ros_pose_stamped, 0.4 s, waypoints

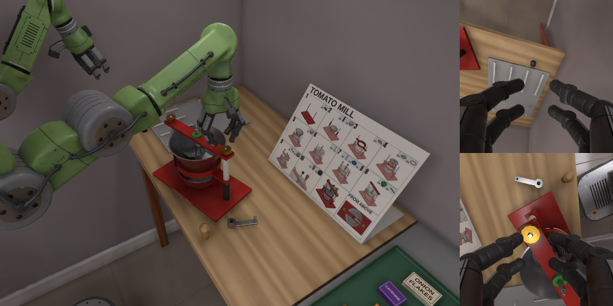R 591 -204 256, 0 1 -100, -90 44 0, 30, tips 19 -23 146, 18 23 147, -18 23 147, -18 -23 147. L 527 296 300, 31 -1 -95, 1 100 -1, 30, tips 19 23 146, 18 -23 147, -18 -23 146, -18 23 147. Base. Camera 101 -698 794, 55 52 -65, 68 -73 0
right_pose: {position: {x: 0.5911, y: -0.2038, z: 0.2555}, orientation: {x: -0.531, y: 0.847, z: 0.003, w: 0.000}}
right_gripper: {position: 0.0303}
right_thumb: {thumb_x: 0.0187, thumb_y: -0.0229, thumb_z: 0.1464}
right_index: {index_x: 0.0184, index_y: 0.0234, index_z: 0.1468}
right_middle: {middle_x: -0.0184, middle_y: 0.0229, middle_z: 0.1467}
right_ring: {ring_x: -0.0184, ring_y: -0.0232, ring_z: 0.1468}
left_pose: {position: {x: 0.5268, y: 0.2958, z: 0.3003}, orientation: {x: 0.003, y: 0.988, z: -0.004, w: 0.157}}
left_gripper: {position: 0.0296}
left_thumb: {thumb_x: 0.0186, thumb_y: 0.0229, thumb_z: 0.1463}
left_index: {index_x: 0.0184, index_y: -0.0227, index_z: 0.1467}
left_middle: {middle_x: -0.0184, middle_y: -0.0230, middle_z: 0.1465}
left_ring: {ring_x: -0.0184, ring_y: 0.0234, ring_z: 0.1468}
base: {forward: 0.0000, left: 0.0000, turn_left: 0.000}

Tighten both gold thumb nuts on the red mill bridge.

right_pose: {position: {x: 0.5907, y: -0.2185, z: 0.2517}, orientation: {x: -0.572, y: 0.820, z: 0.000, w: 0.001}}
right_gripper: {position: 0.0306}
right_index: {index_x: 0.0184, index_y: 0.0240, index_z: 0.1468}
right_middle: {middle_x: -0.0184, middle_y: 0.0228, middle_z: 0.1468}
right_ring: {ring_x: -0.0184, ring_y: -0.0228, ring_z: 0.1471}
left_pose: {position: {x: 0.5267, y: 0.2958, z: 0.3002}, orientation: {x: 0.003, y: 0.988, z: -0.004, w: 0.157}}
left_gripper: {position: 0.0297}
left_index: {index_x: 0.0184, index_y: -0.0228, index_z: 0.1460}
left_middle: {middle_x: -0.0184, middle_y: -0.0224, middle_z: 0.1465}
left_ring: {ring_x: -0.0184, ring_y: 0.0236, ring_z: 0.1469}
base: {forward: -0.0001, left: 0.0001, turn_left: 0.000}
